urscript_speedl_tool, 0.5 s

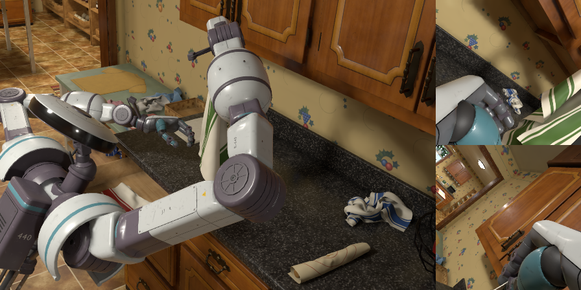R 42 479 1500, 19 74 65, -20 -62 76, 0, tips 14 55 152, 30 59 154, 6 68 156. L -76 850 1590, 53 22 -82, -84 0 -54, 37, tips 21 -29 153, 30 -86 154, 5 -86 154. Base. Camera 1957, 3 47 88, 100 -6 0

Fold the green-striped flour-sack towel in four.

speedl(in_tool([0.000, 0.000, 0.000, 0.00, 0.00, 0.00]), a=5) # right
rq_move(255) # right
set_thumb([0.000, 0.000, 0.000]) # right
set_index([0.000, 0.000, 0.000]) # right
set_middle([0.000, 0.000, 0.000]) # right
speedl(in_tool([0.012, -0.042, 0.044, -0.12, -0.03, 0.04]), a=5) # left
rq_move(177) # left
set_thumb([0.000, 0.000, 0.000]) # left
set_index([0.000, 0.000, 0.000]) # left
set_middle([0.000, 0.000, 0.000]) # left
set_base([0.000, 0.000, 0.000])
